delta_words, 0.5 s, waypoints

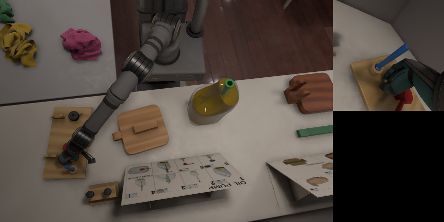R -336 991 143, 1 100 0, -92 1 -40, 16, tips 13 25 104, 18 54 105, 4 54 105. Base. Camera 1020, 6 93 35, 100 -6 0

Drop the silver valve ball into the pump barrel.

R right 0 tipaway 0 close 13t500506500i500493500m500492500 B500500500
